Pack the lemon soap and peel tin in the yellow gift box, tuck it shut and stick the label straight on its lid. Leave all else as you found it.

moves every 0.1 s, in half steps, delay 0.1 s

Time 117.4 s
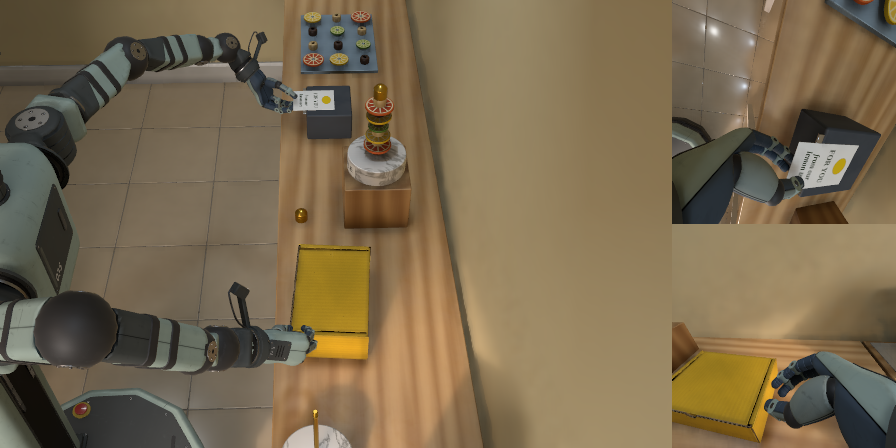C547 R484768433509568573596513476012t513527604i520552605m505551605r492534556e425679372 L475784614591509460508400497014t513474604i520447605m505447605r492466555e390728576

Lt500497500i500505500m500504500
Lt500497500i500505500m500504500
Lt500497500i500505500m500505500
Lt500497500i500506500m500505500
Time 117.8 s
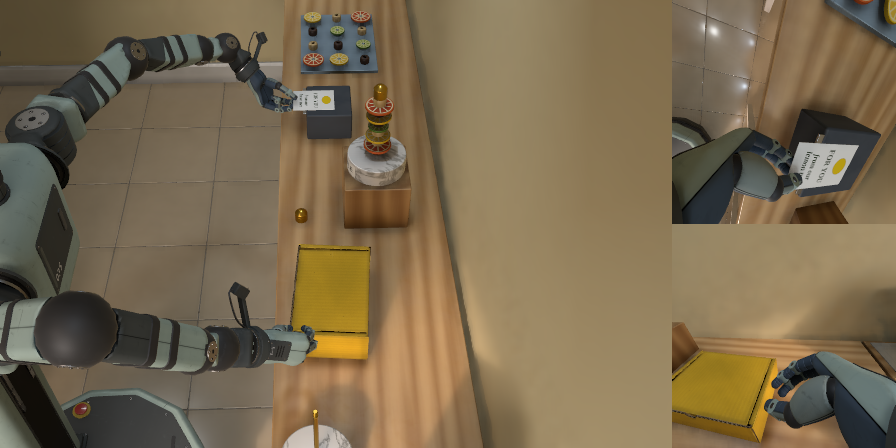C547 R484768433509568573596513476012t513527604i520552605m505551605r492534556e425679372 L475784614591509460508400497005t513470604i520453606m505452605r492466555e390728576

Lt500496500m500505500
Lm500504500
Lt500499500i499503499m500500499
Lt500495498i499504498m500501498r500500499
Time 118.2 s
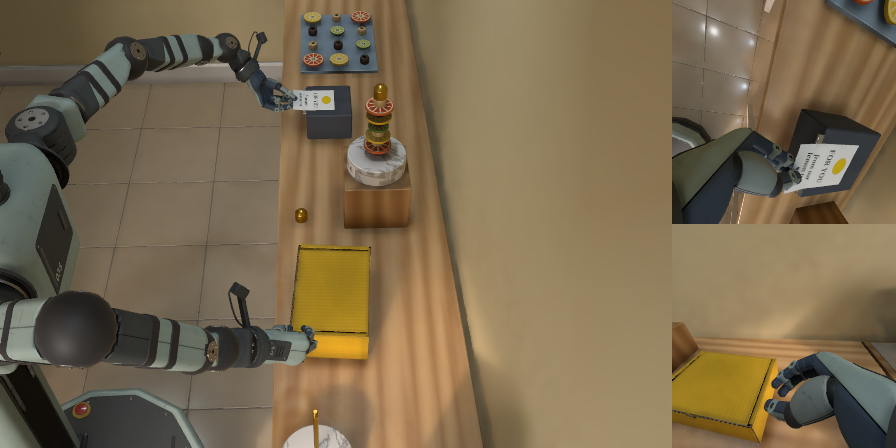C547 R484768433509568573596513476012t513527604i520552605m505551605r492534556e425679372 L475784614591509460508400497000t513468605i520457606m505457605r492466555e390728576

Lt501493497i499505498m500502498r500500497
Lm500503499
hold
Lt500494498r500500498
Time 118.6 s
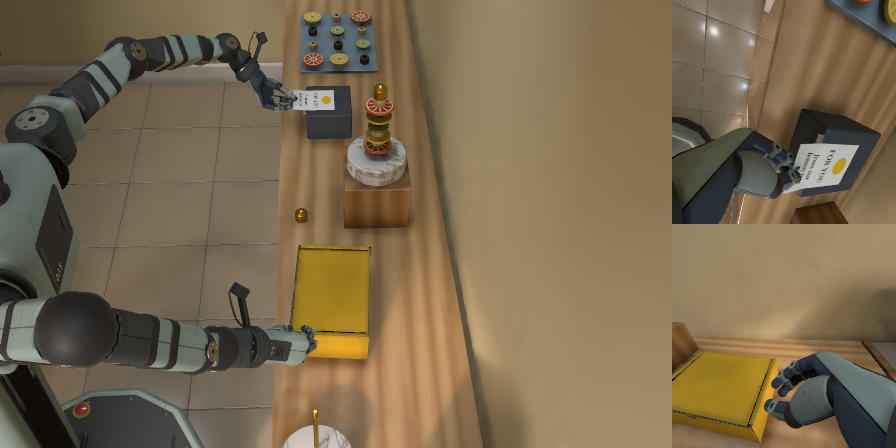C547 R484768433509568573596513476012t513527604i520552605m505551605r492534556e425679372 L475784614591509460508400497000t513467604i521457606m505457604r492466553e390728576

Lr500500498
Lr500500498
hold
Lr500499498
hold
L496496499
hold
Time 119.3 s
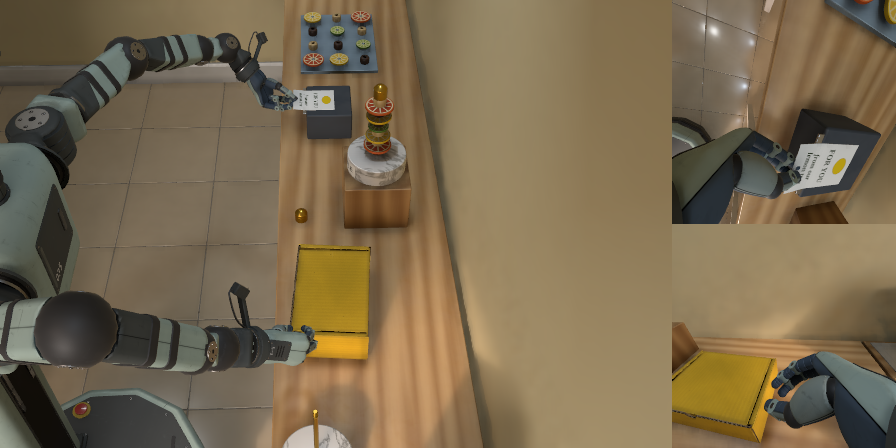C547 R484768433509568573596513476012t513527604i520552605m505551605r492534556e425679372 L475784614591509460508400497000t513467604i521458605m505458604r492465549e390728576

hold
L483490498
L468484498
L452478498
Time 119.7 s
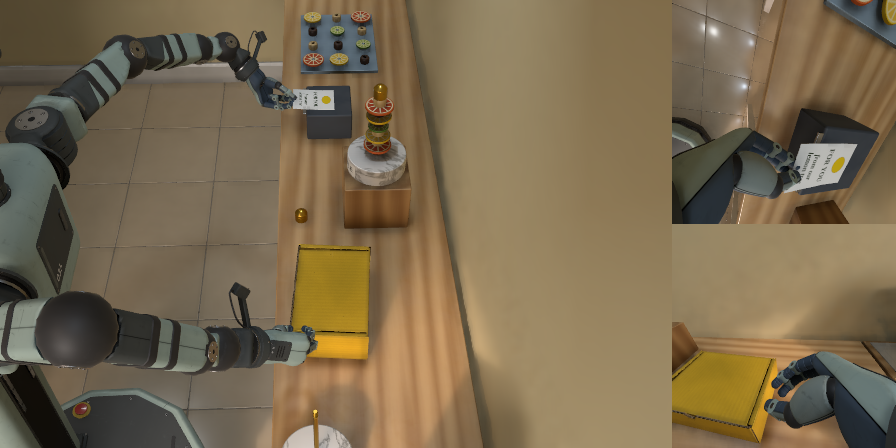C547 R484768433509568573596514476012t513527604i520552605m505551605r492534556e425679372 L474783615591509460509400497000t513467604i521458605m505457604r492465549e390727577

R495498497 L449470494e471460509
L449462494500502500500e474458504
L451458494
L456454488
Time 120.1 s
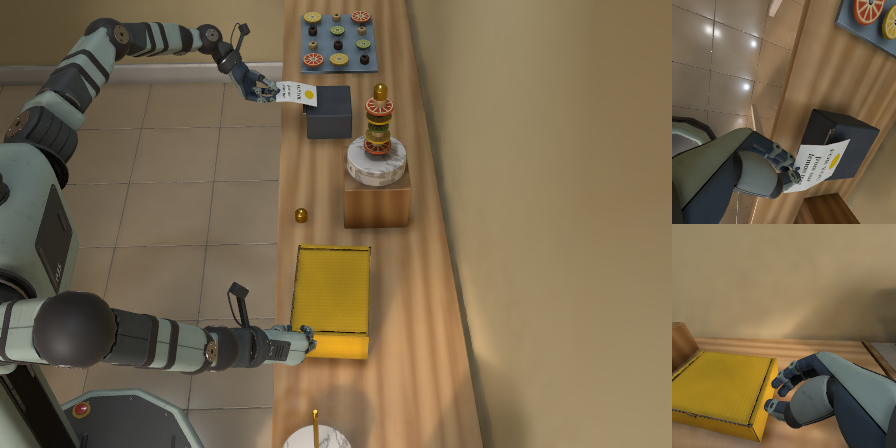C547 R484768433509568573596513476012t513527604i520552605m505551605r492534556e425679372 L464777614591509460508400497000t513467604i521458605m505457605r492465549e383718579

L463450474501502504500
L471448452500502506500
L491452422500502510500
L510460401501502514500
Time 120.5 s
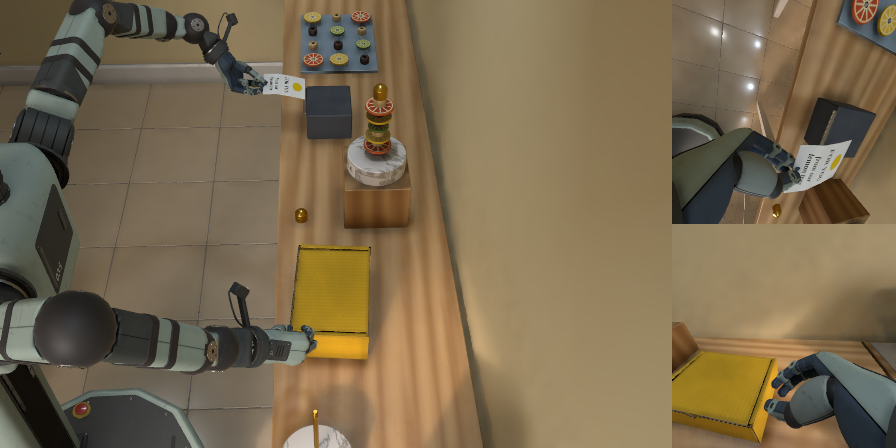C547 R484768433509568573596513476012t513527604i520552605m505551605r492534556e425679372 L457767608591512460511401497000t513467604i521458605m505457605r492465549e379703577

L523468387502502516500
L526474380500502516500t502494498m499503498r500499499
L526480380500502515500
L526486380501502512500e543442434
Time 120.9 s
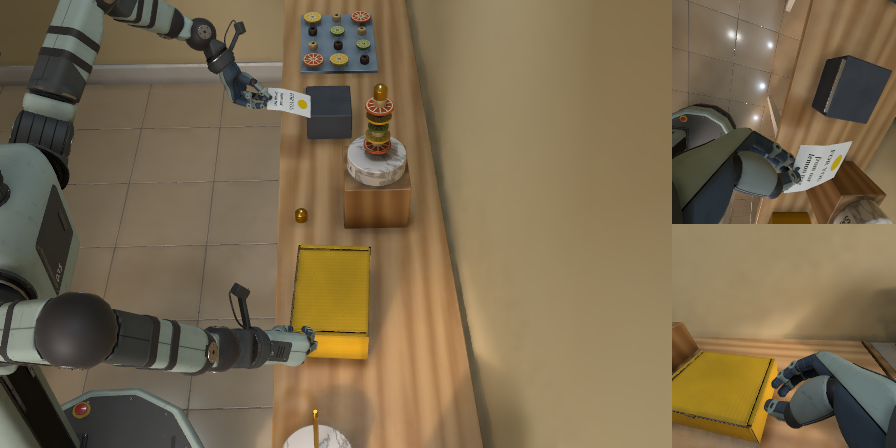C547 R484769433509568573596514476012t513527604i520552605m505551605r492534556e425679372 L463761584589522459522402496000t513467604i521458605m505457604r492465548e386683565

L526492380501502512500
L525494378501502512500
L527494378500502510500
L527494378500502510500
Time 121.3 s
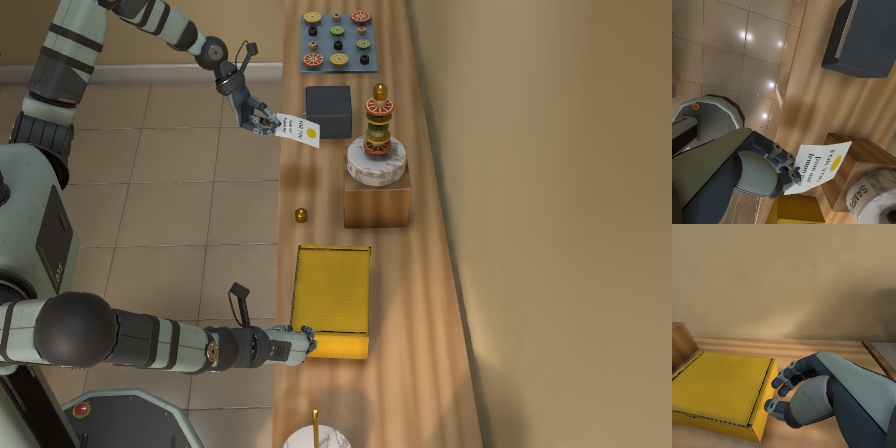C547 R484768433509568573596513476012t513527604i520552605m505551605r492534556e425679373 L469760560586529459530405495000t513467604i521458605m505458604r492464548e394672551

L525494378500502510500
L525496378500502510500
L526496380500502510500e538484429
L528496380500502510500e534490432
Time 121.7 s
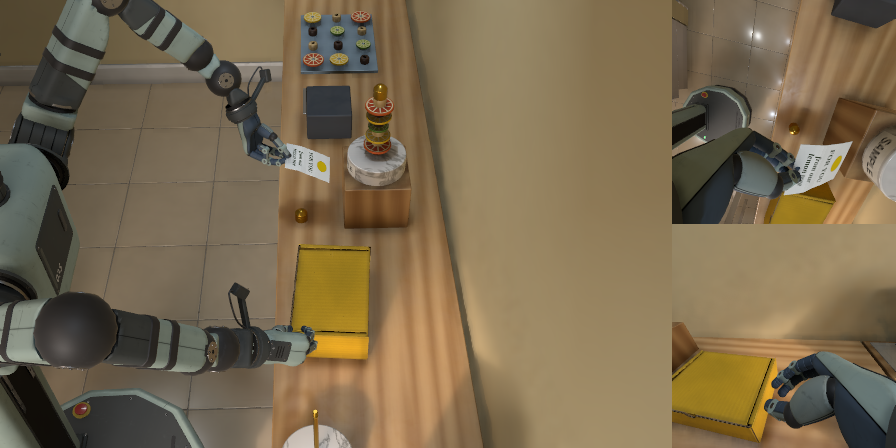C547 R484768433509568573596513476012t513527604i520552605m505551605r492534556e425679372 L475759534583535458536407495000t513467604i521458605m505458604r492464548e400666538

L528496380500502510500e530494437
L528496380499502511500e528500437
L526498382499502511500
L526504382501502512500
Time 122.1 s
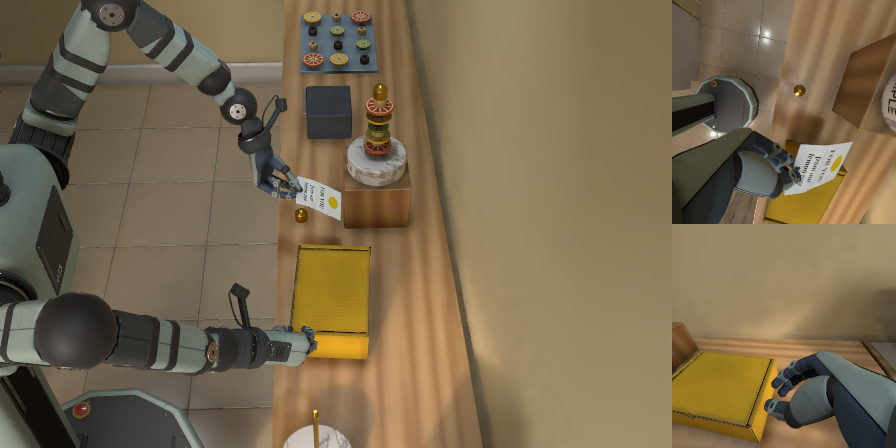C547 R484768433509568573596513476012t513527604i520552605m505551605r492534556e425679372 L482759509580542457544410494000t513467604i521458605m505458604r492464548e407664524

L526510382501502512500
L524518383500502515500
L524522389500502515500e544534454
L521520404501502514500e543538475
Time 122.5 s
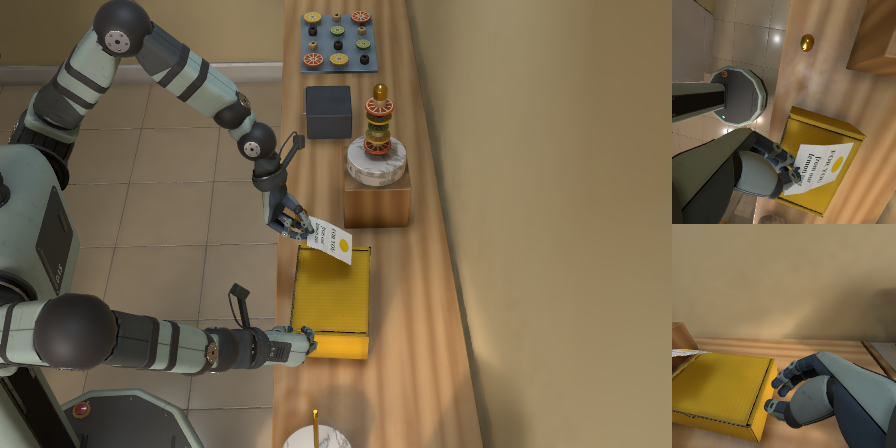C547 R484768433509568573596513476012t513527604i520552605m505551605r492534556e424679372 L488762485575550456552415493000t513467604i521458605m505458604r492464548e414667511

L515514430500502510500e535532493
L508506459500500506500e523524502
L502502483
hold
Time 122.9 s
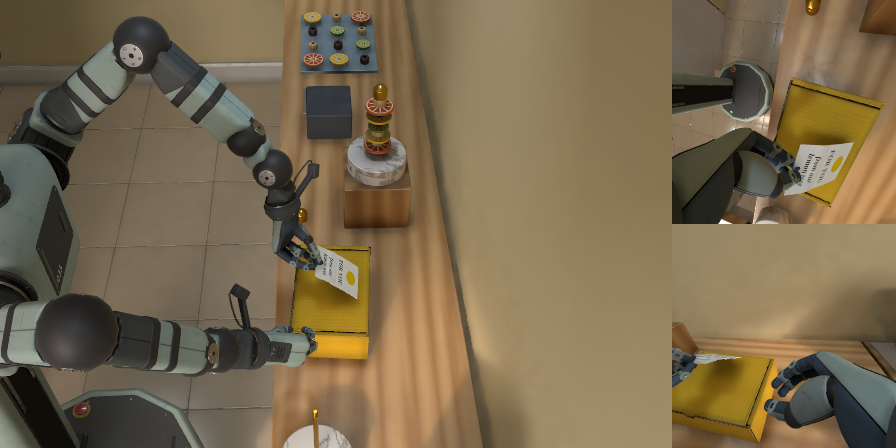C547 R484769433509568573596513476012t513527604i520552605m505551605r492534556e425679372 L492765471571555455558419492000t513467604i521458605m505458604r492464548e421673508

hold
hold
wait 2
L499500504
L500500506t500493498m500503498
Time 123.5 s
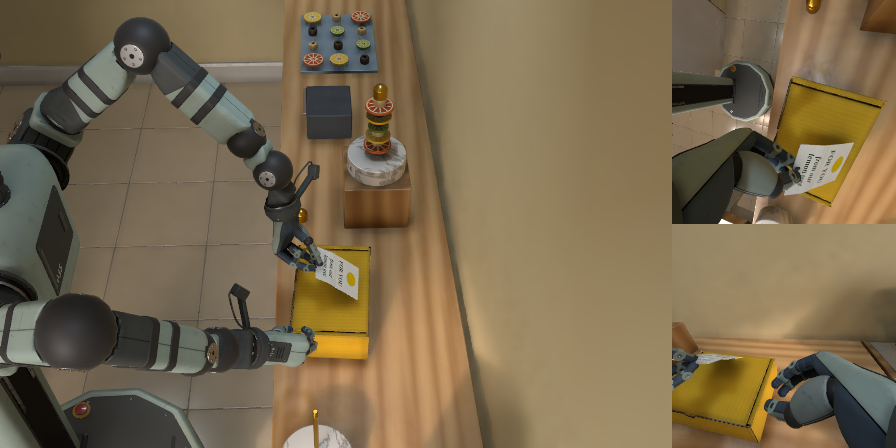C547 R484768433509568573596514476012t513527604i520552605m505551605r492534556e424679372 L492765471571555455558419492000t513467604i521458605m505458604r492464548e421673508

hold
hold
hold
R508502515 L497510503497500497500
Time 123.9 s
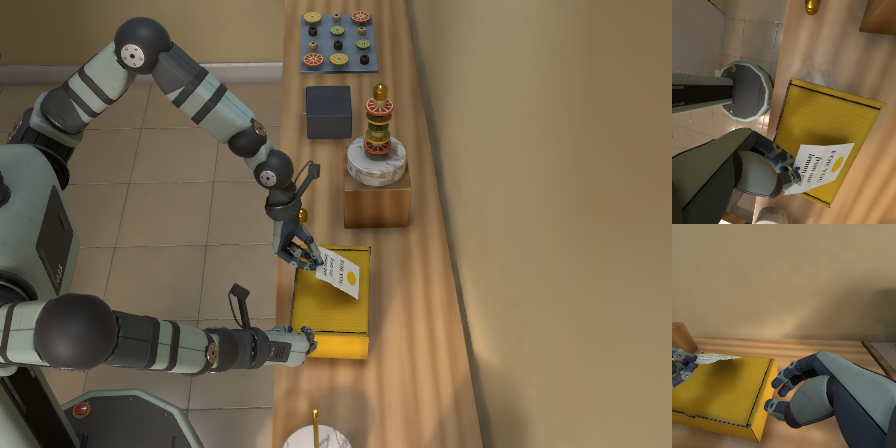C547 R484768433509568573596513476012t513527604i520552605m505551605r492534556e424679372 L492766472571555455558419492000t513467604i521458605m505457604r492464548e421674508

R520504530 L495520503497502495500e514514513
R533508548 L493526504e515518517
R539508558502500500500 L493524504e514518515
R540510562502502500500 L492524502500500498500e512516507
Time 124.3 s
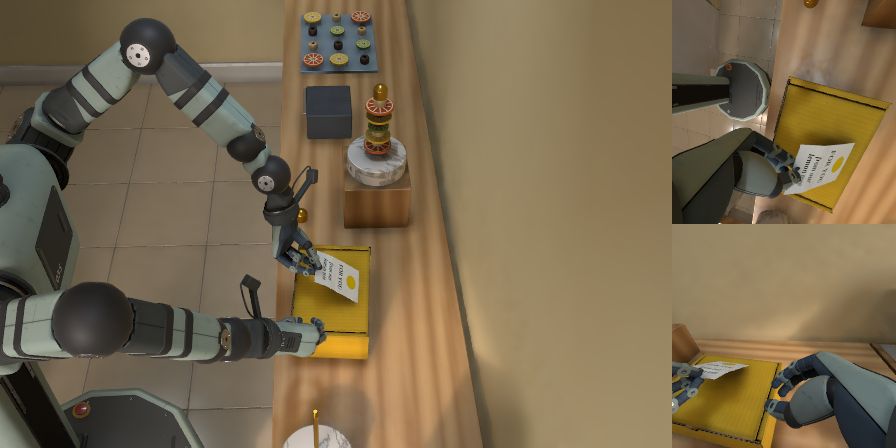C547 R489770440509568573596514476012t513527604i520552605m505551605r492534556e428680378 L491770472572553454556417493000t513467604i521458605m505457604r492464548e423675510

R540508562 L492520500e511512501
R540510560501502498500 L490518500e510512500
R542510560 L490516500e510512500
R542510560502500500500 L490518502e508512498
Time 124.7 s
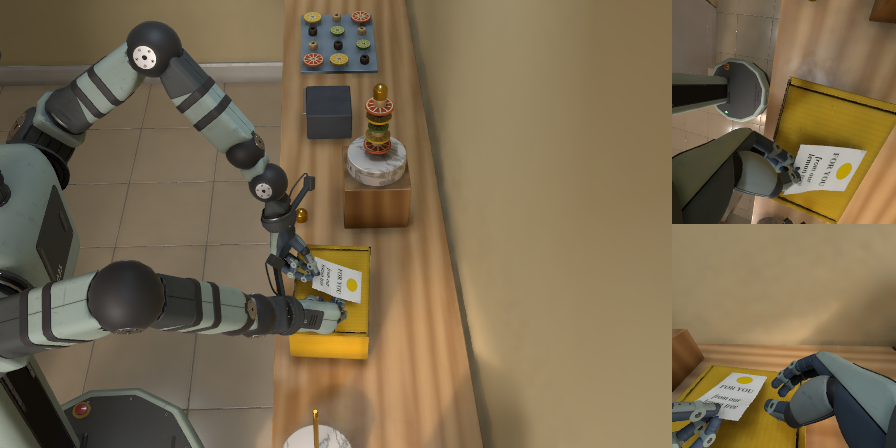C547 R498772453510566574596513475012t513527604i520552605m505551605r492534556e435684389 L490774472572552454555417493000t513467604i521458605m505457604r492464548e424677511

R542508560502500500500 L492514500
R534514553 L494508501
R525518543501500498500
R512524530
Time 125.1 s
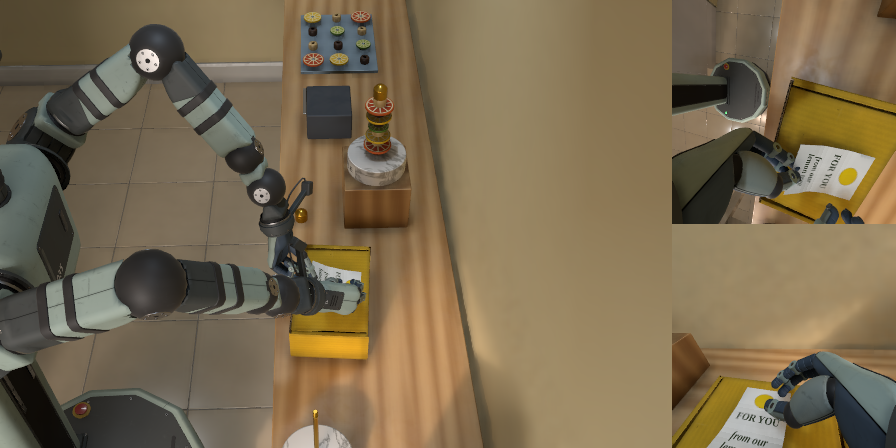C547 R506775465510566575596513476012t513527604i520552605m505551605r492534556e439691399 L489777472572552454556417493000t513467604i521458605m505457604r492464548e425679511

R503528520 L498498499
R499528511
R498524507
R499518502
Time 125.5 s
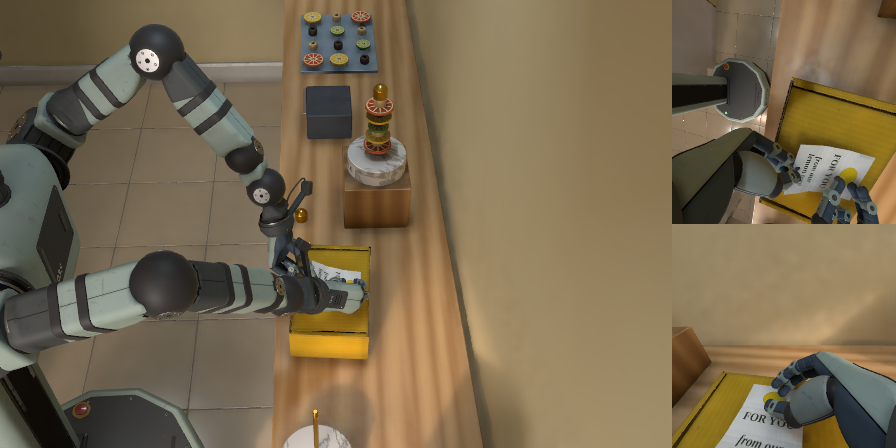C547 R508781469510565575596513476012t513527604i520552605m505551605r492534556e442697404 L489777472572552454555417493000t513467604i521458605m505457604r492464548e425679511

R496516501
R494516500m500503502
hold
Rm500505503
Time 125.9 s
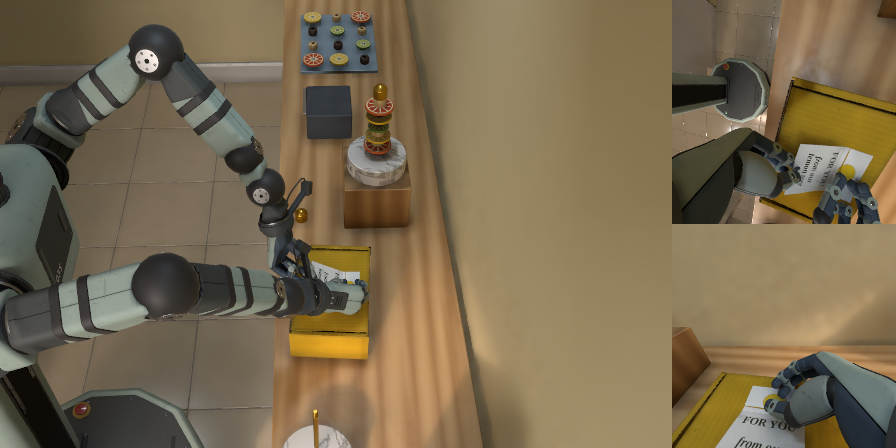C547 R508781469511564576596512476011t513527604i520552605m506549603r492534556e442699404 L489777472572552454555417493000t513467604i521458605m505457604r492464548e425679511

R494514500
Rm499506504
R494512500m499507504
R494510500
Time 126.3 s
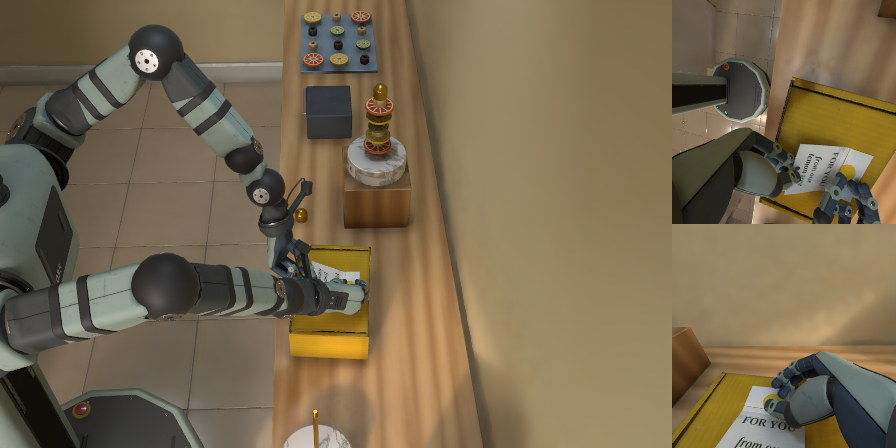C547 R508781469511564576596512476011t513527604i520552605m505548603r492534556e442699404 L489777472572552454555417493000t513467604i521458605m505457604r492464548e425679511

R494508500m499508504
Rm499509505
R487508499
R480508501m500509505
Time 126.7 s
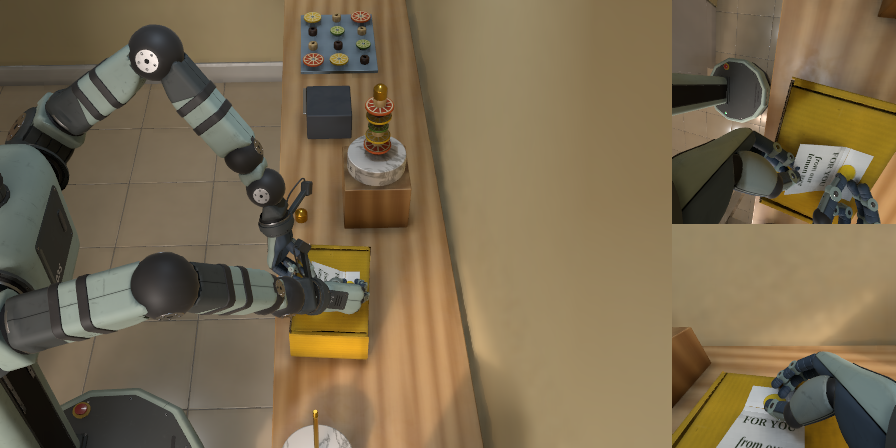C547 R508781469511565576596512476011t513527604i520552605m505550604r492534556e442698404 L489777472572552454555417493000t513467604i521458605m505458604r492464548e425679511

R476510502m500509504
R476512502
R480512503m499503501
Rm498500500
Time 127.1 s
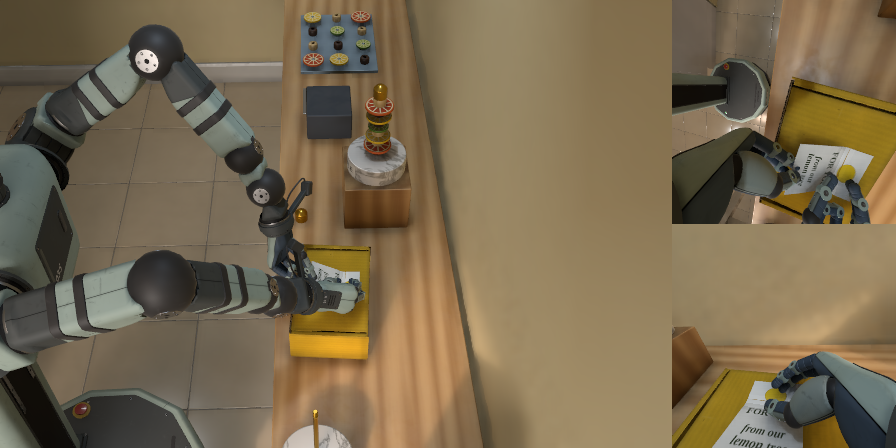C547 R505780469512565575596511475016t513527604i520552605m506559608r492534556e441697404 L489777472572552454555417493000t513467604i521458605m505458604r492464548e425679511

Rm498497499
Rm498495499
R490512502499500504500m498493499 Lt501495499m500502500
Rm498492499 Lt500498500i499501500m500501500
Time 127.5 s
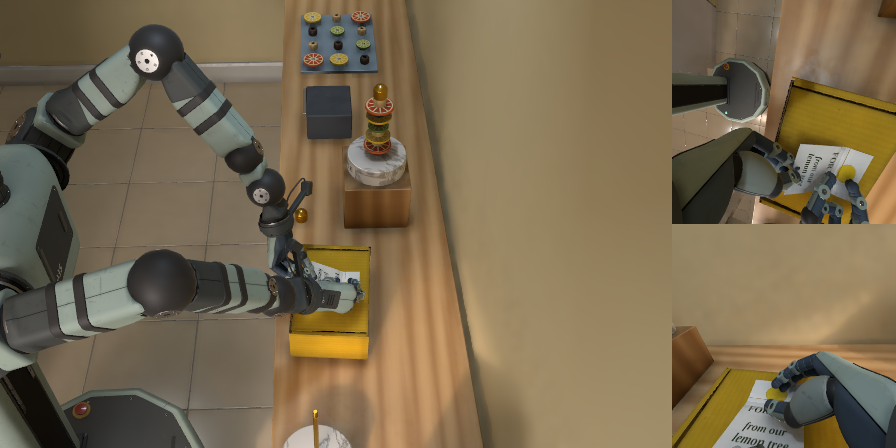C547 R505780469512565575596511475016t513527604i520552605m506558607r492534556e441696404 L489777472572552454555417493000t513467604i521458605m505458604r492464548e425679511

R492510500m498493498 Lt500501500i500499500m500499500
R492508500m499494498
Lt500501499i501497500m500499499
Lt500501500i501497500m500498500
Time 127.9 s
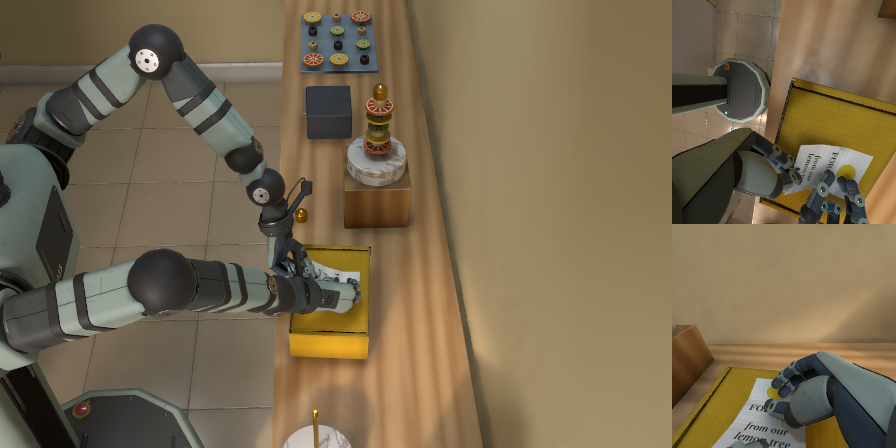C547 R504781470511565575596512475012t513527604i520552605m505550605r492534556e441696404 L489777472572552454556417493000t512469605i520459605m505457604r492464548e425679511

Lt500502499i501495499m500496500
Rm500500501 Lt500506500i501490500m500494501r500501502
R496506499m500501501 Lt500505500i500489498m500494501r500501504
Lt500503500i500486498m500495501r500501505
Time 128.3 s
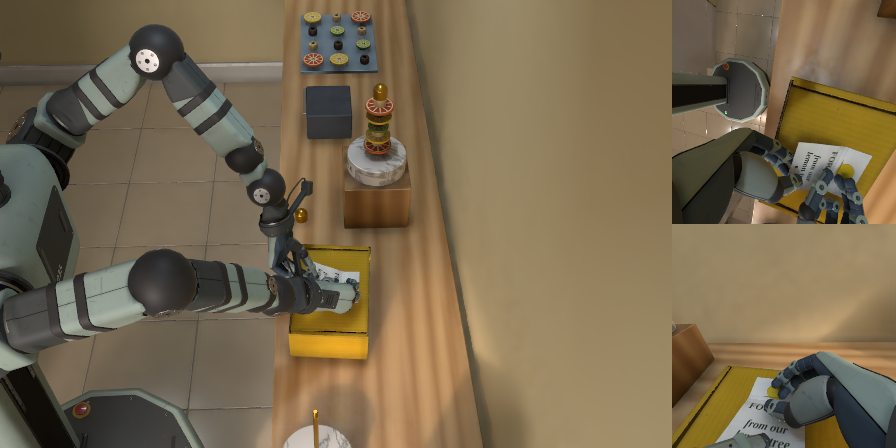C547 R504781470511565575596512475011t513527604i520552605m505548604r492534556e441696404 L489777472572552454555417493008t512473604i521453605m505452604r492465549e425679511

Rm500504502 Lt500500501i499489498r500501505
R495506497m500505502 Lt500499500i499495500m501498500
Rm501506502 Li499503502
Rm501507503 Li500506502r500500501
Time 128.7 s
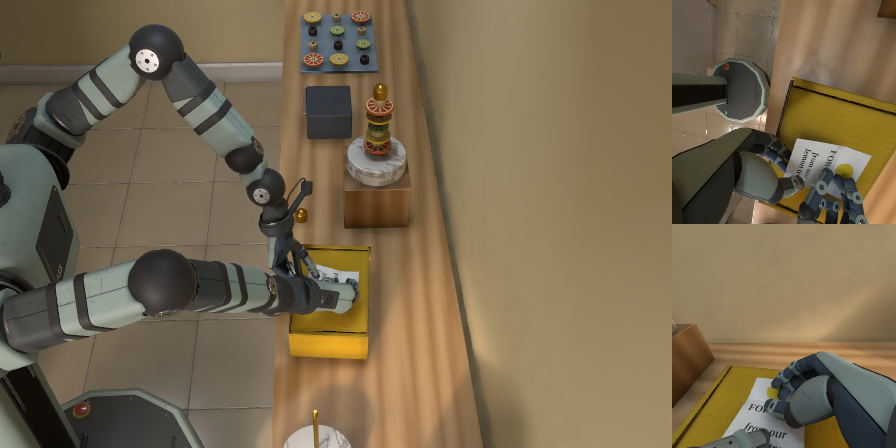C547 R504781470511565575596512475010t513527604i520552605m505547604r492534556e441697404 L489777472572552454555417493017t512474605i520442604m505447605r492466554e425679511

Rm501508503 L496498501
L486498501m500501500
Rm500509503 L476498502
Rm500510504 L468500502
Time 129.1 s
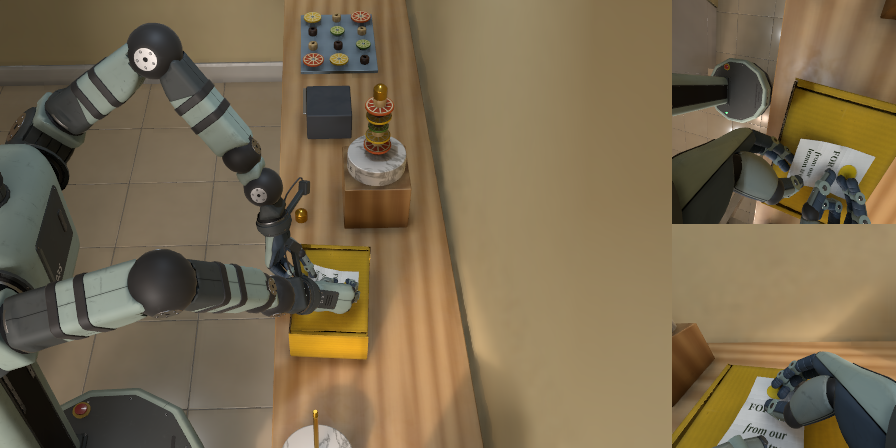C547 R504781470511565575596513475011t513527604i520552605m506548604r492534556e441697404 L487777472572552454555417493014t512473604i520447605m506447605r492466555e425678511

L464502505
Rm500510504 L465504515506504499500
Rm500511504 L466510527513508495500
L467518541520512491500
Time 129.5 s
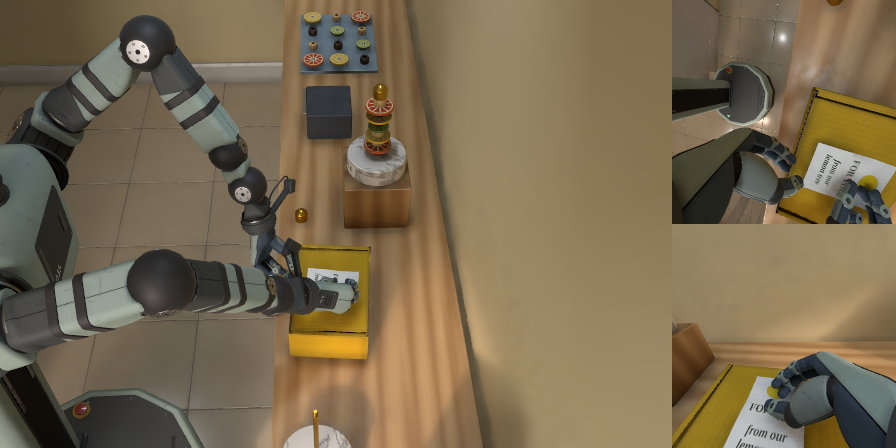C547 R504781470511565575596513475011t513527604i520552605m505549604r492534556e441697404 L480777475572552454555417490013t512473604i520447605m506448605r492466555e422676512

Rm500512504 L469524551526516489500
Rm500512504 L472528554526516489500
Rm500513505 L477532547524514490500
L487542532516508492500
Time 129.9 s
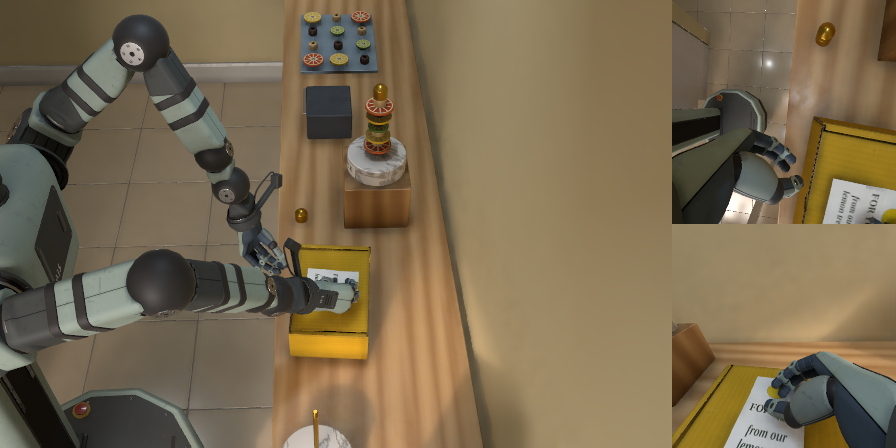C547 R503781470511565575596513475012t513527604i520552605m505550604r492534556e441697404 L474783485571555456546417470013t512473604i520447605m506448605r492466555e421674509

Rm500513505 L502550518509504496500
L514546505
L519538501
R500506498m500513504 L520522499500500500500
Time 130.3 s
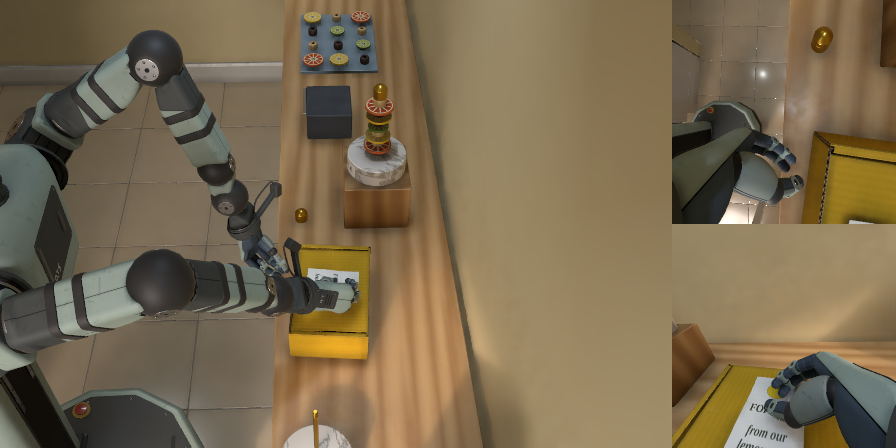C547 R504781470511565576596513475012t513527604i520552605m505551605r492534556e441697404 L475792488571556457543417464013t512473604i520447605m506448605r492466555e426679507

L518506498
L510500498
Rm500513504
R500506498
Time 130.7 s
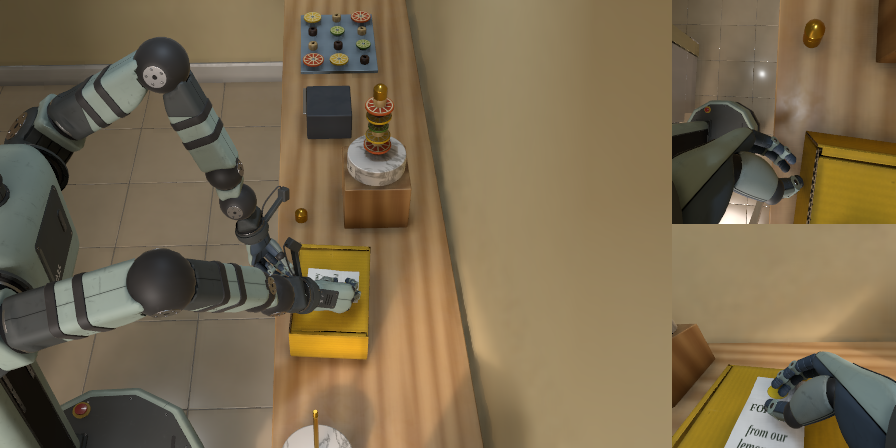C547 R504781470511565575596513475013t513527604i520552605m505552605r492534556e441696404 L478794488571556457543417463013t512473604i520447605m506448605r492466555e428683507

L500498500
R499506496m500511504
R489506499
R479508499
R473508499m499507502
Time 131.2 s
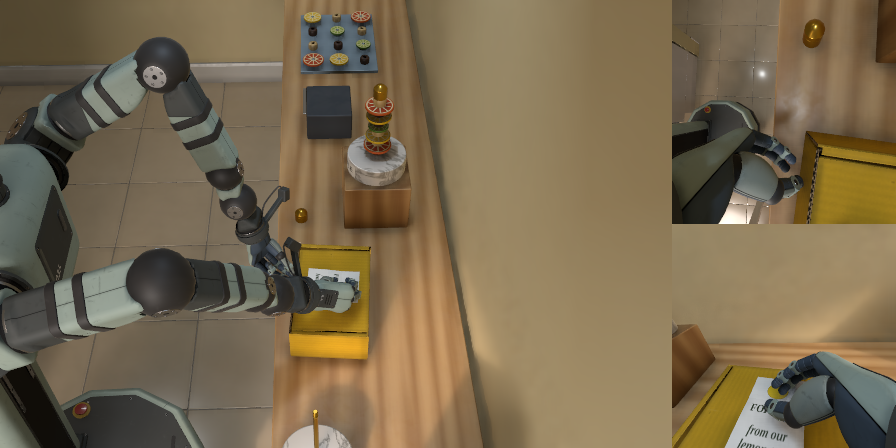C547 R503780470511565575596512475015t513527604i520552605m506556607r492534556e441696404 L478794488571556457543417464013t512473604i520447605m506448605r492466555e428682507

R471508499m499502501
R471510501m498497500
R469510501m497492499
R468508502m497490498
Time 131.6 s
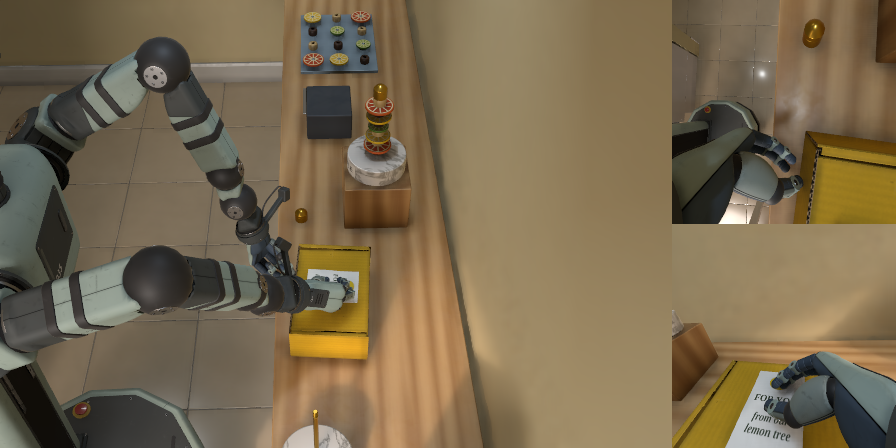C547 R499780470512564576596511475019t513527604i520552605m507564609r492534556e440694403 L478794488571556457543417464013t512473604i520447605m506448605r492466555e428682507

R467508500m497489497 Lt501501501
R467508500m498490497
R471506501m499493497
R473504500
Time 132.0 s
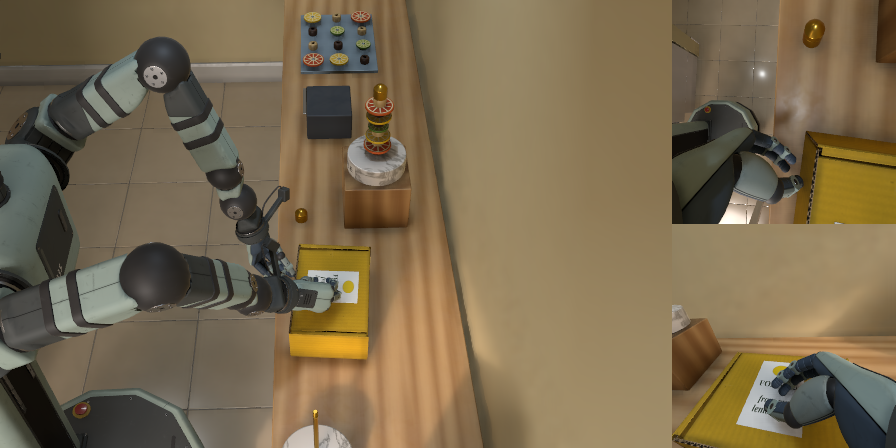C547 R494781470511565575596512475013t513526604i520552605m504553606r492534556e440693403 L478794488571556457543417464013t512473605i520447605m506448605r492466555e428682507

R473502500m500498499
R473502500m500499500
R476504502m500500501
R482504500m500501501
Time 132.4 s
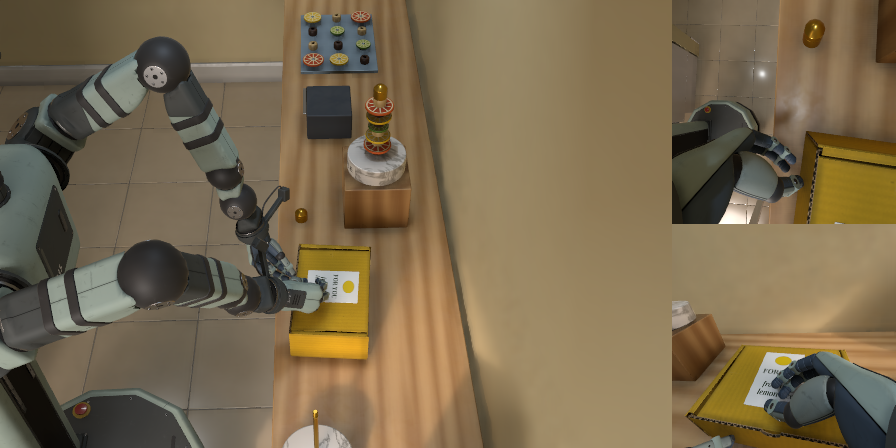C547 R489782470511565575596513475011t513527604i520552605m504549604r492534556e439691404 L478794488571556457543417464013t512473605i520447605m506448605r492466555e428682507

Rm500502501 Lt501502500
R496504499m500502501
Rm501502501
Rm501503501
Rm501503502
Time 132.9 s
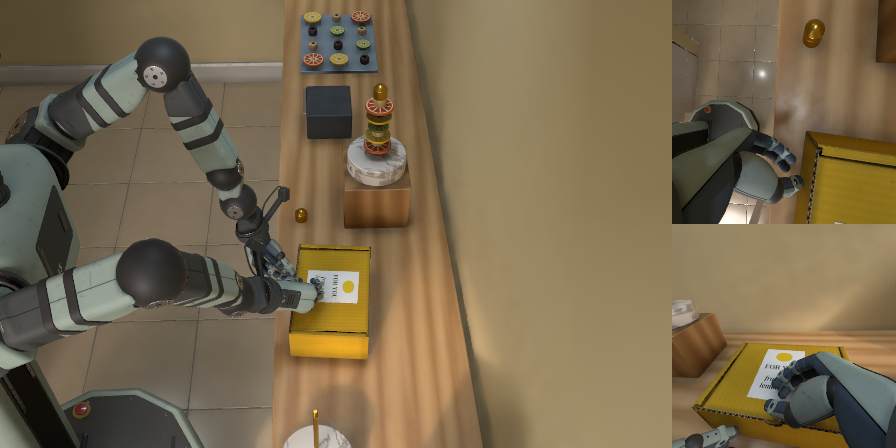C547 R487782470511565575596512475011t513527604i520552605m505549604r492534556e439691404 L478794488571556457543417464013t512473604i520447605m506448605r492466555e428682507

R498500500m500504502 L496498501t501502500
R498486500 L484494502
R498468499t500499500i500501500m500506502 L470486503t501502500i500499500m500499500e488484495
R496452491m500503500 L463476509503506497500t500501500
R491446482500500498500t500498500i500502500 L464468519509512494500t499501500i500498500m500497500
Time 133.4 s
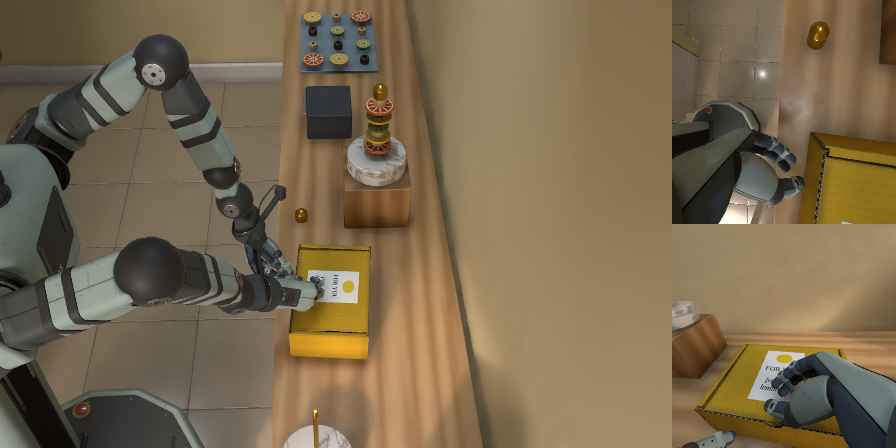C547 R487779470511565575596513475013t513527604i520552605m505553606r492534556e438689403 L475793488571556457543417464015t513475604i520447605m506448605r492466555e426680507

R485456465499502496500t500497500i500503500m500501499 L474464529513518493500t499502500i500497500m500497500
R483472449497504497500t500498500 L490460535516524490500t499501500i500498500
R483482440497504497500t500496500i500504500m500504500 L500460539517526487500t500504500i500496500m500496500
R483484438499504494500t500498500i500502500m500502500 L500460541519528487500t500502500i500499500m500499500
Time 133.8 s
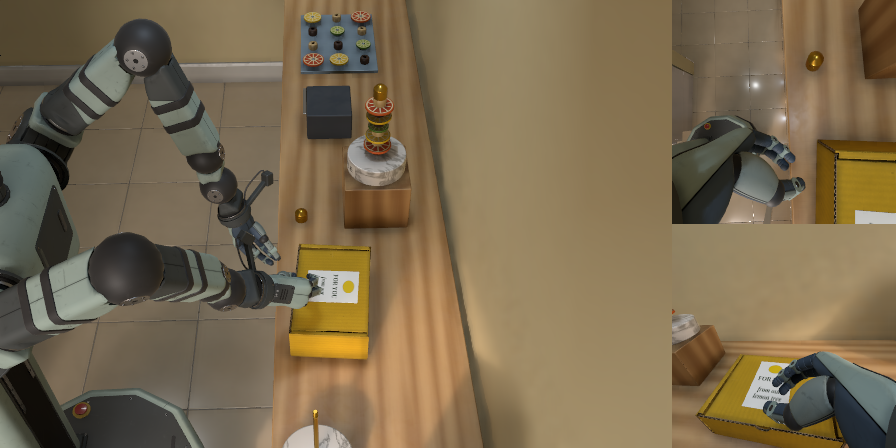C547 R485770463513566574596511474018t513524604i520554605m505555605r492534556e433681397 L470786494569556453533419452019t513477604i520445605m506445605r492466555e421673507

R480484437499504494500t500495500i500505500m500504500 L500460541519528487500t500505500i500496500m500496500
R480482437497504495500t500498500i500502500m500501500 L498458542519526487500t500501500i500499500m500499500
R479482439497504497500t500495500i500504500m500504500 L498458542517526487500t500504500i500496500m500496500
R479482439497504497500t500499500i500501500m500501500 L498458542517528487500t500501500i500499500m500499500
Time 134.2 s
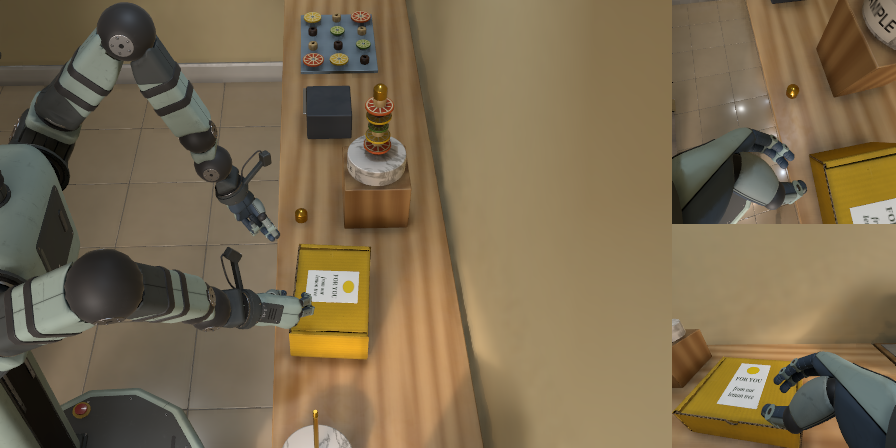C547 R482767450518566573595507471026t513520604i520559605m505558605r492534556e429677387 L470777502564557448515425436026t512480604i520441605m506441605r492466555e414667510

R481484439499504494500t500496500i500504500m500505500 L498460542517528487500t500504500i500496500m500496500
R483484438499504494500t500499500i500502500m500502500 L498460540519526487500t500501500i500499500m500499500
R481484439497504497500t500495500i500505500m500505500 L500458539519526487500t500505500i500496500m499496500
R481484441497504497500t500498500i500501500m500501500 L500458539518526489500t500501500i500499500m499499500
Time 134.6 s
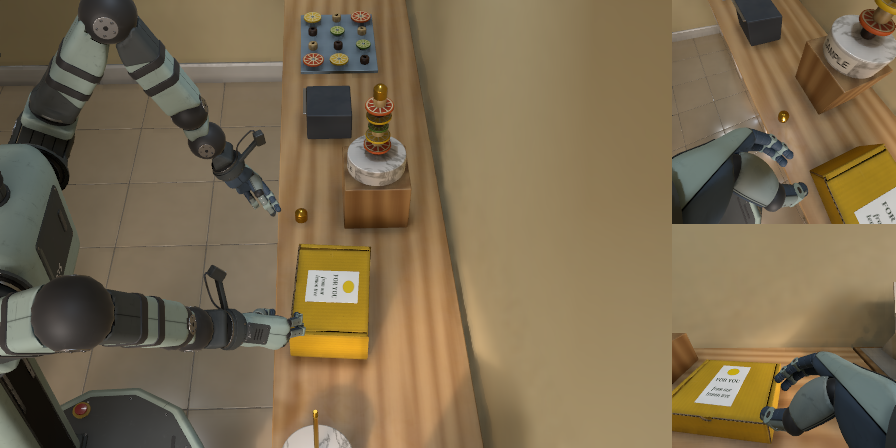C547 R478764437522567571595503468032t512517604i520562605m505562605r492534556e423675375 L469769511559559444495434425032t512483604i520438605m506438605r492466555e407663514

R483486451497504497500t500495500i500504500m500504500 L499464535516524490500t500504500i500496500m500496500
R486488462499502496500t500493500i500506500m500506500 L499472529512518491500t500507500i500493500m500493500
R493492479i500507500m500506500 L498486517507510494500i500493500m500493500
R496498491
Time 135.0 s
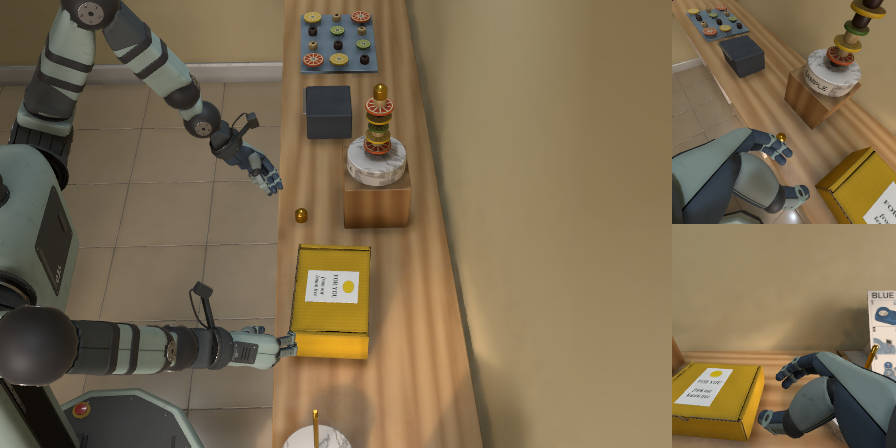C547 R475761426526567569594500465041t512513604i520566605m506566605r492534556e415675364 L469762518553561442478444420040t512487604i520434605m505434605r492466555e401659519

Rm500502500
hold
L498498500
hold
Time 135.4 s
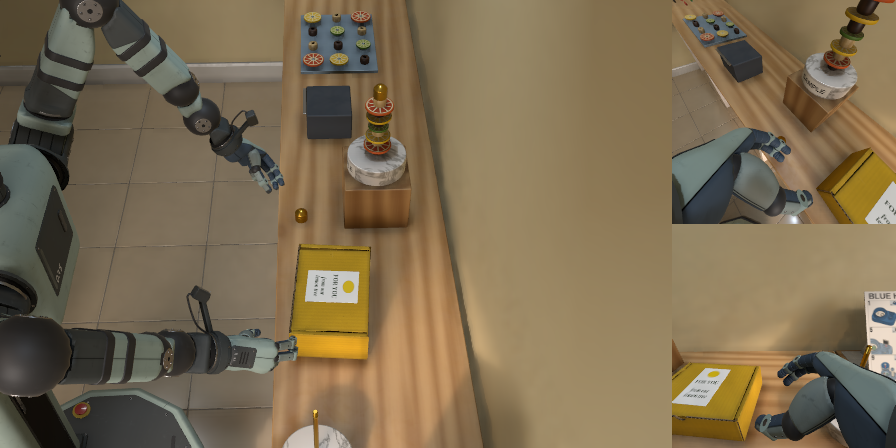C547 R475761425526567569594500465050t512508604i520571605m506570605r492534556e414675363 L469761518553562442476445420049t512491604i520430605m505430605r492466555e400659519

hold
hold
hold
hold
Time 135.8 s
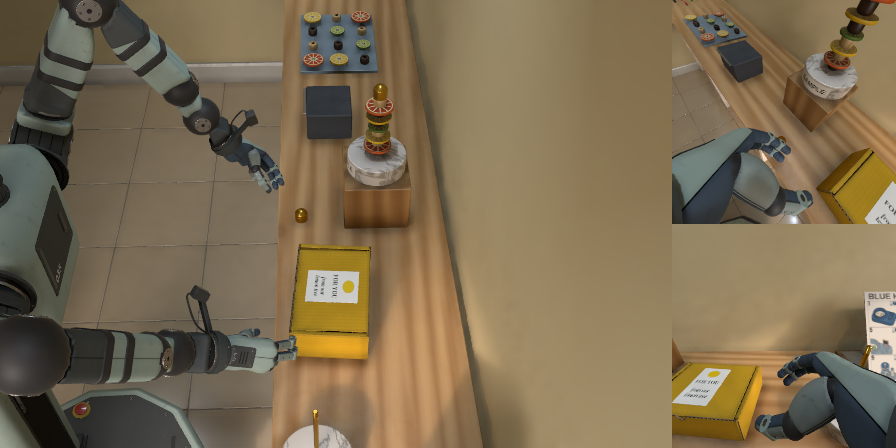C547 R475761425526567569594500465050t512508604i520571605m506571605r492534556e414675363 L469761518553562442476445420049t512491604i520430605m505430605r492466555e400659519

hold
hold
hold
hold
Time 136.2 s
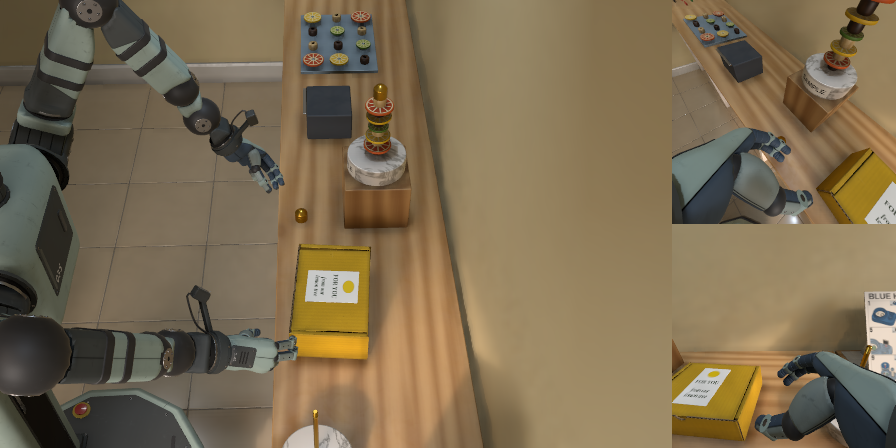C547 R475761425526567569594500465050t512508604i520571605m506571605r492534556e414675363 L469761518553562442476445420049t512491604i520430605m505430605r492466555e400659519

hold
hold
hold
hold
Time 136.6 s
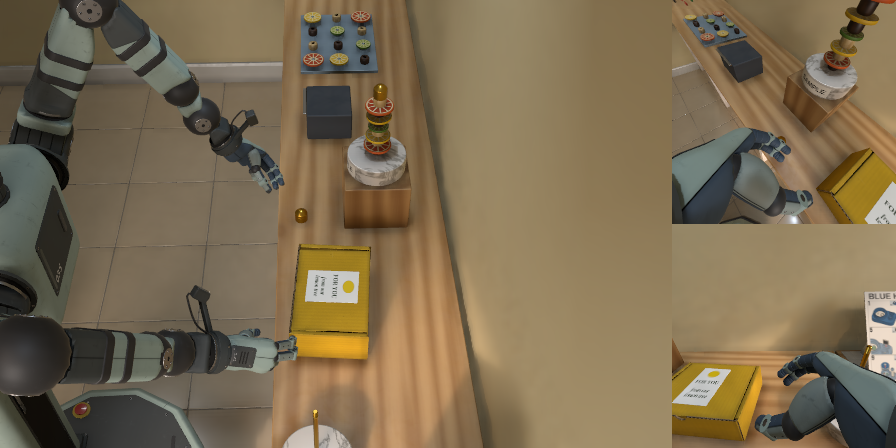C547 R475761425526567569594500465050t512508604i520571605m506571605r492534556e414675363 L469761518553562442476445420049t512491604i520430605m505430605r492466555e400659519

done
